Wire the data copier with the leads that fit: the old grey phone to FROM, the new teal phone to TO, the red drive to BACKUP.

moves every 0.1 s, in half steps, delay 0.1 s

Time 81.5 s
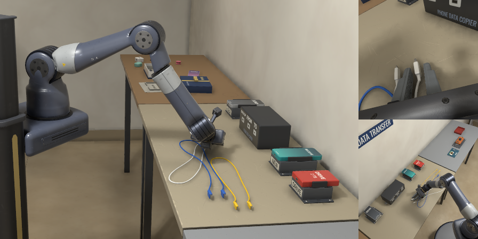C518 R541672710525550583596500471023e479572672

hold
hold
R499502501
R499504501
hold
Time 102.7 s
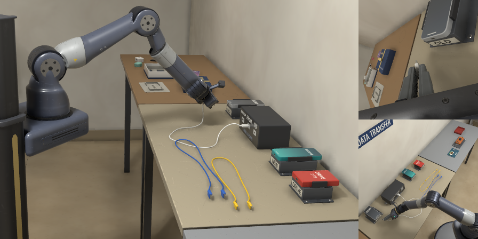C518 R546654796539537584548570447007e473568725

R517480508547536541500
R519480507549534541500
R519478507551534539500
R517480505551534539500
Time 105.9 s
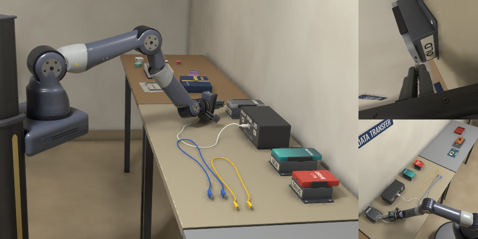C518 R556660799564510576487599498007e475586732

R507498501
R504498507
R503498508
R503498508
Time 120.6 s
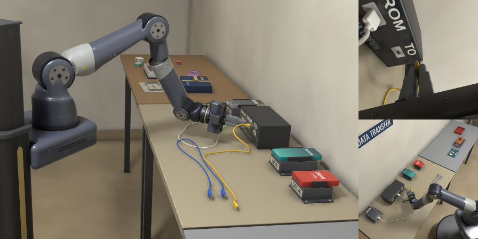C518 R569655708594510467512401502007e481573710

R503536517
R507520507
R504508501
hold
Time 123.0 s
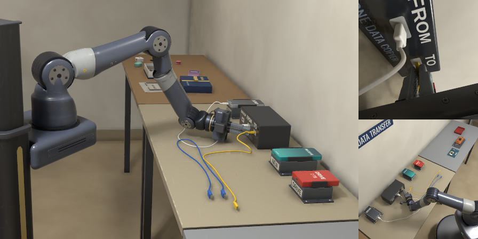C518 R574661712594508466509400501007e483583711

R523498502500498497500
hold
hold
R507498498
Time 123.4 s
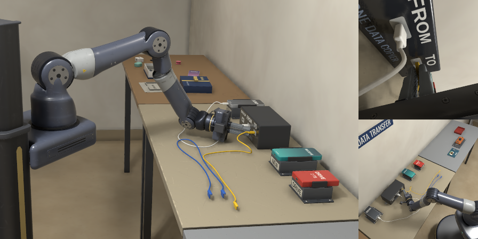C518 R574661712594508466509400501007e483583712

R496498496
R493498496
hold
hold
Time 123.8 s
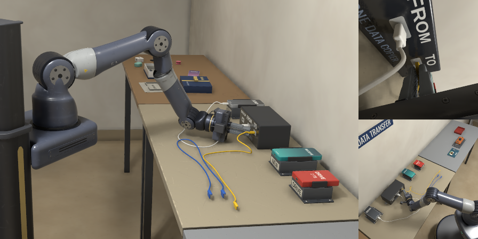C518 R574661712594508467509400501007e483582711

R496498496499500499514
R497498497
hold
hold
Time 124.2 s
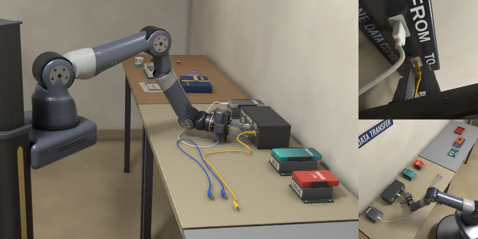C518 R574661711594508467509400501021e483582711

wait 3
R483494512500500500503
R467484524500500500508
R461452521
R463422504501502499500
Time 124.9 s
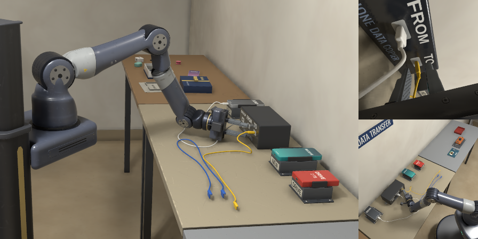C518 R569659715594508467509400501029e480577714

R468426473510508501500
R476452441518516501504
R483480407528526499500
R485500384535534498500
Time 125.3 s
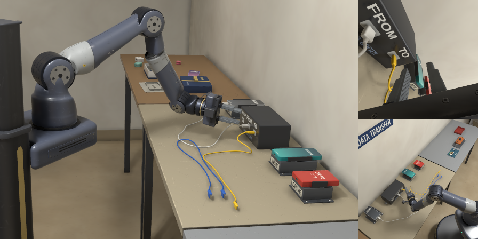C518 R563646707591512460509401491033e477563709

R485510373539538496500
R483510375541538492503
R485508376539540487500
R485510376539542485500
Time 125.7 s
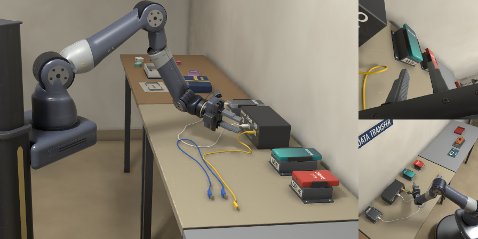C518 R560648680578523442498408461036e480558698

R483510375539546482500
R481510375536548479503
R482508379535546475500
R482508382535546472500
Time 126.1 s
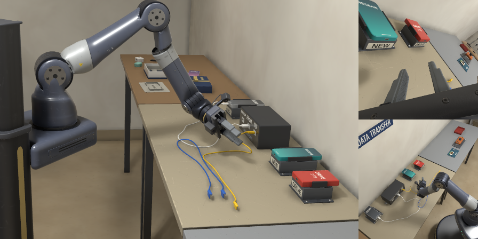C518 R557650653559532426468425442039e483557685

R481508377534550469500
R482508379532550467503
R482510382529548464500
R484510383529548461500
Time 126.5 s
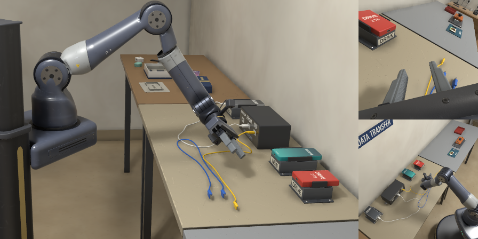C518 R553652626539540417431452445042e486558670

R482508385527550460500
R482508387524550460500
R485516393520546461500
R490526408516536466503
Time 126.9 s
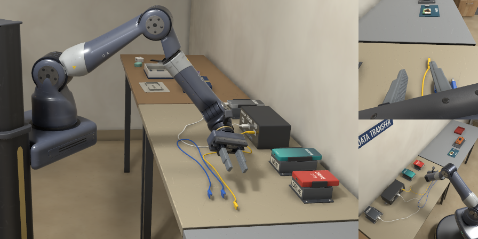C518 R550655601521548415406487470042e487561656

R494544439508520480500
R499554466
R501540487
hold
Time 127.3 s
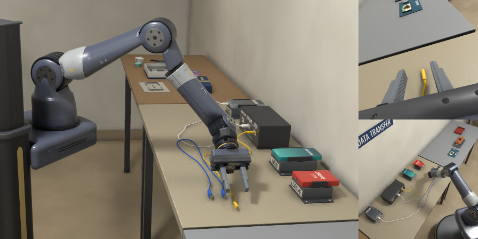C518 R549665589515550415402500482045e489569650

R499498501
hold
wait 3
R499498504
hold
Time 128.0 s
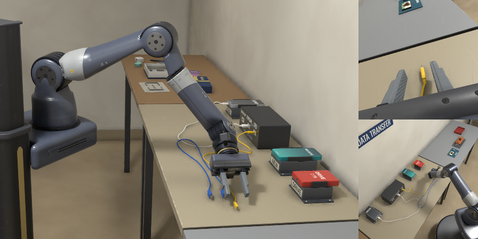C518 R549665589516550415402500482045e489569650

hold
hold
R496514496501504499483
R493528493501506499478
R493530493500506500500
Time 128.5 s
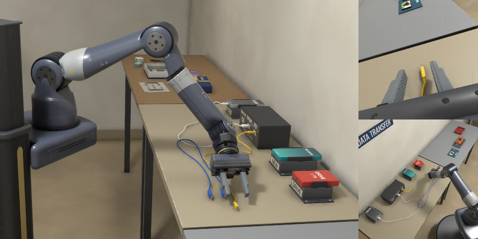C518 R549667588514550415401500484036e490572649

R497520497
R499510499
hold
R499498501
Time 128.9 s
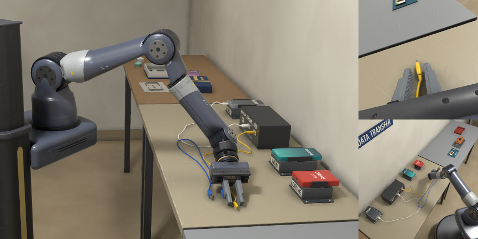C518 R548672587513550414401500486023e491575649

R499498501500500500478
hold
hold
hold
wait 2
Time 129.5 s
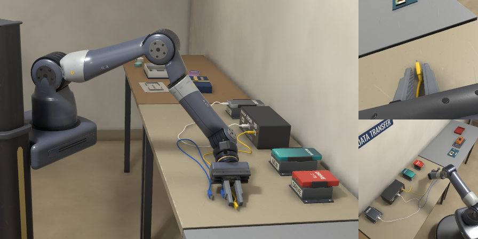C518 R548672587512550415401500486010e491575649

hold
hold
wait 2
R503462511
R508428524499496501500
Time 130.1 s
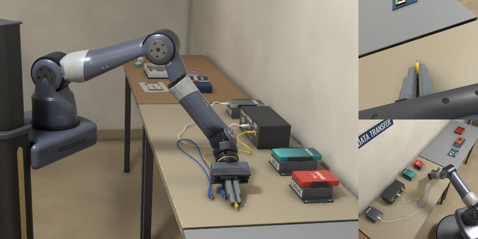C518 R549669588513550414401500485007e491573649

R515432539490482513500
R521460547481466529500
R527476556473454538500
R529480560469448539500
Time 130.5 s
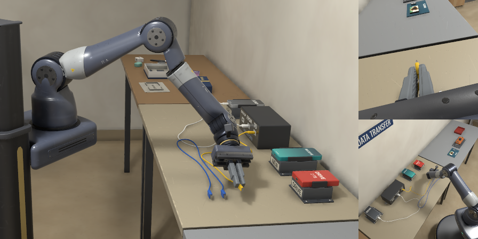C518 R553659597521544413406484469007e489566656

R529484563466446539500
R530484564464446541500
R532484566463448539500
R532484568461448535500
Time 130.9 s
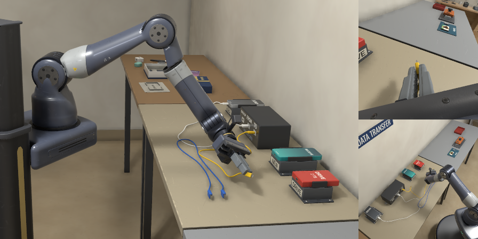C518 R560655610545532416436447445007e489565663

R532484571460450534500
R532484571459450532500
R533484573456450530500
R533484575454448528500
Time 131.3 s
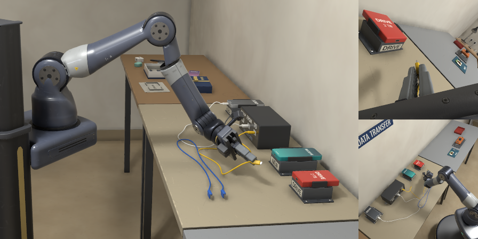C518 R567652626568522430474418450007e489564668

R534484581451448526500
R534482581448448523500
R534482584447450519500
R529484580449454513500
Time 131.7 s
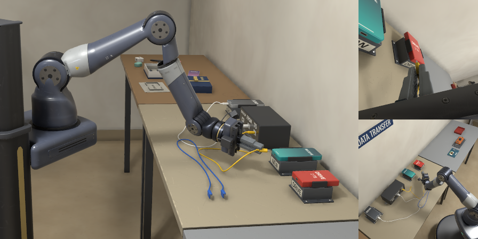C518 R576648646589513456508401486007e489564671

R519490550468470508500
R505496515
hold
hold
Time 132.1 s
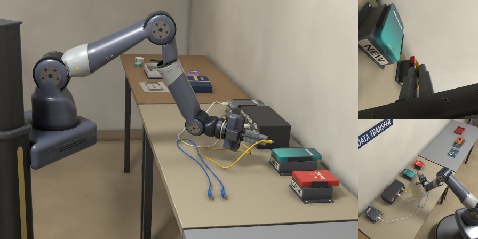C518 R578647652594511466512401502007e489564671

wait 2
R499498499
hold
R499500499
hold
R499498499
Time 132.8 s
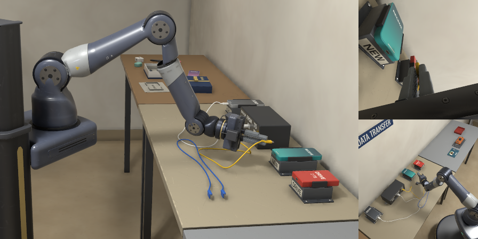C518 R578648652593511466512401502007e489564671

hold
hold
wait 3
R497520509
R498542520
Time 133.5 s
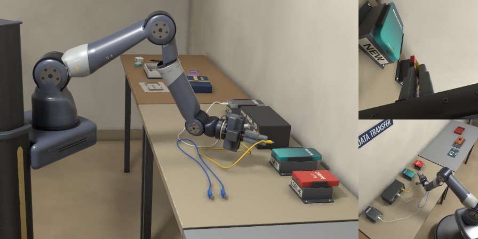C518 R578649653593511466512401502007e489565671

R499552524499500499500
R499550521
R502536516
R506522508500498500500
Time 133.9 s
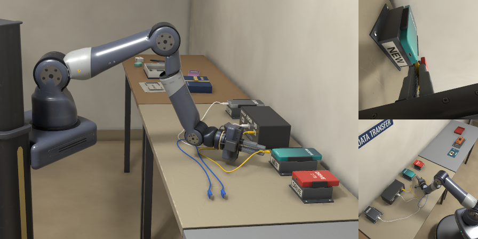C518 R578660657594510466512401502007e493575675

R504508504
hold
hold
hold
hold
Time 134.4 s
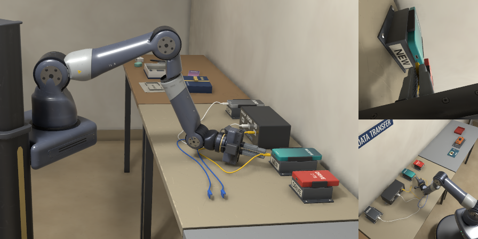C518 R579661658594510467512401502007e493576675

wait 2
R501498501
R504498504
R506500508
R506500508
R506498503
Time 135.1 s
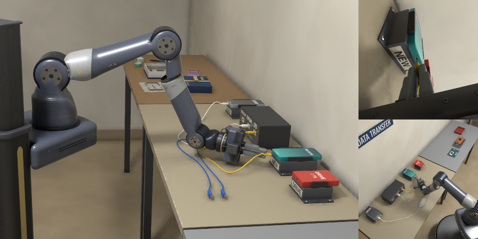C518 R580661659594510467512401502007e493577676

R506498497
R505498494
R505498494
R507500496501502499500
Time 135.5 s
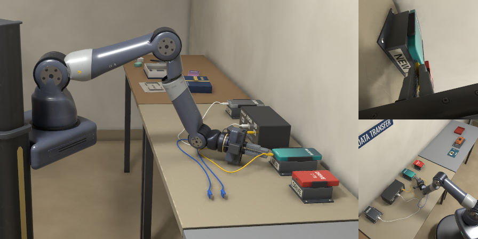C518 R582661658594510467512401502007e493577675

R510500498500502497500
R513500501500500497500
R516500501501500496500
R518500501
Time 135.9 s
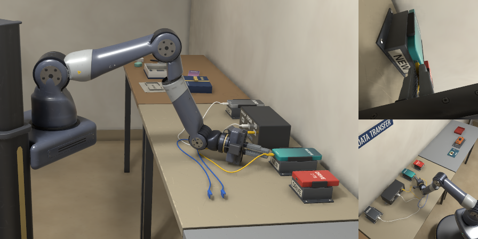C518 R582661659594508466510400502007e494579676

R520500502
R518498501501498499500
R523498502
hold
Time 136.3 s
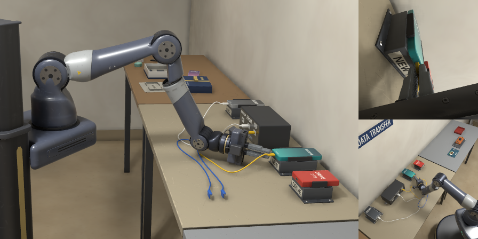C518 R583661659594507466508400501007e494580676

hold
R507498498
R496498496
R493498496
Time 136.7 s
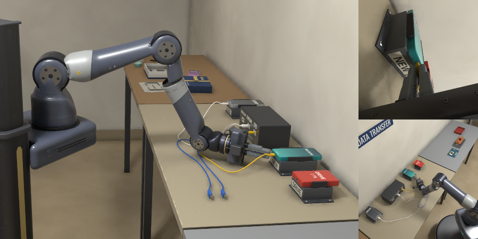C518 R583661659594507466508400501007e494580675

hold
hold
R496498499500502500514
hold
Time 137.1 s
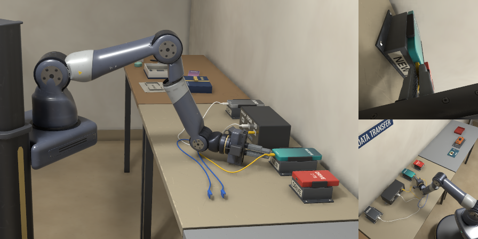C518 R583661659594507467508400501008e494580675

hold
R499498499
hold
hold
hold
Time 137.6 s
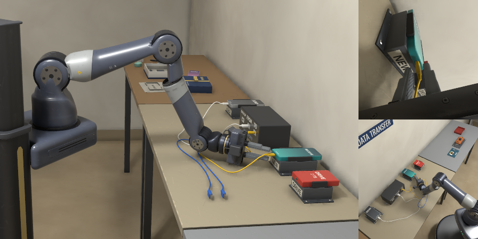C518 R582661658594507466508400501021e494580675

hold
R482494513500500500503
R467486524500500500507
R462454522
R463426507503502500504
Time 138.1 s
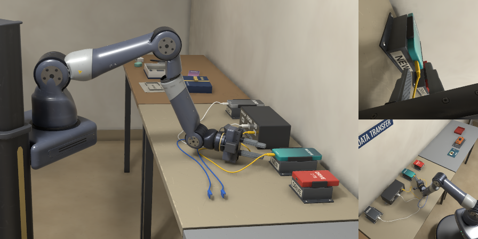C518 R577657662594507466508400501028e492574678

R461430483517512497500
R459454459532526492500
R454480435549542486500
R449502417562552481505
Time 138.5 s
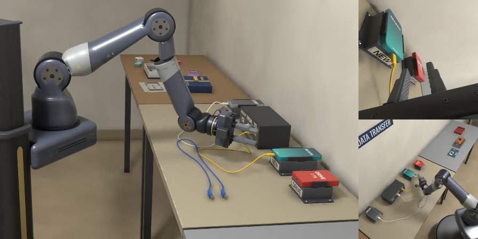C518 R568646654587512452500403477032e487561678

R451514412566558474500
R449516411566562468500
R451514418558560464500
R451514421555562462504
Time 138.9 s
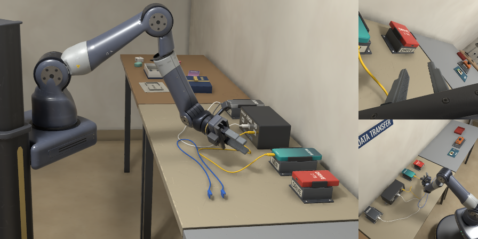C518 R558650635564524427462427443037e486558675

R451514424553564459500
R453514428548564458500
R451514429547566453500
R453516434542566452504
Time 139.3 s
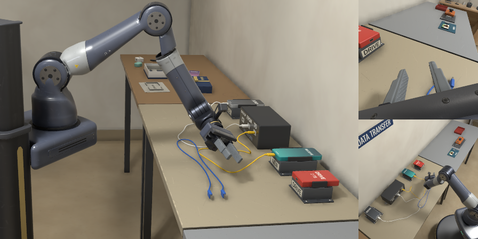C518 R547653619535539415418470452041e485557669

R460522440536558459500
R469530446527550465500
R483546459516530480500
R496558472
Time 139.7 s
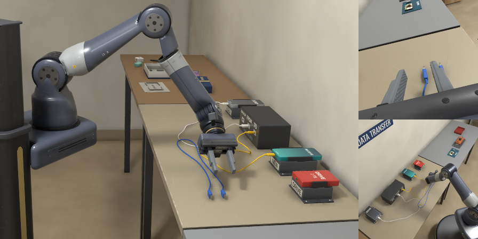C518 R541660608516550415402500481045e487560661

R500538486500500500500
R498512496
R499498501
hold
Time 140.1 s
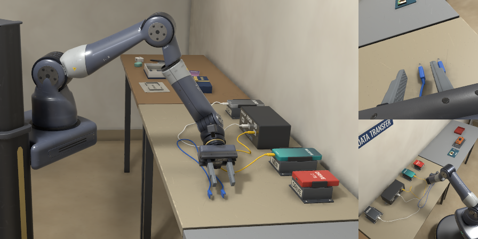C518 R541665606516550415402500482045e489564660

hold
hold
R499498501
hold
R499498501
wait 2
R497514497500500500483
R497530494500502500478
R497530494
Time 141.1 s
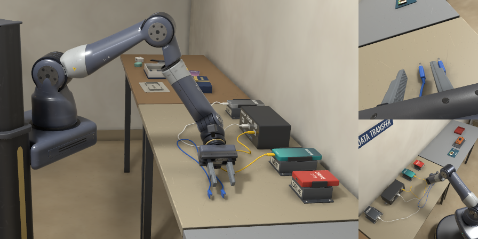C518 R541668606516550415402500482039e490566660

R497522497
hold
hold
R500498500
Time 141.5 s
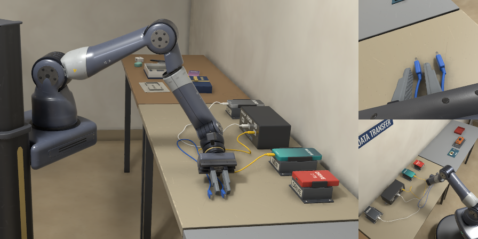C518 R541672605515550415402500482023e491569659

R500500500500500500478
hold
hold
hold
